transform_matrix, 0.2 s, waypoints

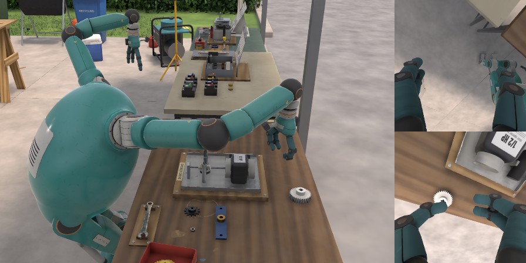R 513 -477 159, -1 7 -100, 9 99 7, 41, tips 0 -30 130, 12 28 131, -12 29 131. L 349 498 237, 0 0 -100, 0 -100 0, 126, tips 0 75 145, 12 -74 147, -12 -74 147. Base. Camera -293 -1423 829, 41 80 -44, 89 -46 0
right matrix: -0.996 0.088 -0.008 0.513 0.087 0.994 0.073 -0.477 0.014 0.072 -0.997 0.159; gripper: 0.041; thumb: 0.000 -0.030 0.130; index: 0.012 0.028 0.131; middle: -0.012 0.029 0.131
left matrix: 1.000 0.000 0.000 0.349 0.000 -1.000 0.000 0.498 0.000 0.000 -1.000 0.237; gripper: 0.126; thumb: 0.000 0.075 0.145; index: 0.012 -0.074 0.147; middle: -0.012 -0.074 0.147
base: 0.000 0.000 0.000

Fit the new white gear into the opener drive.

right matrix: -0.998 -0.062 -0.009 0.542 -0.062 0.996 0.061 -0.508 0.005 0.062 -0.998 0.154; gripper: 0.042; index: 0.012 0.029 0.131
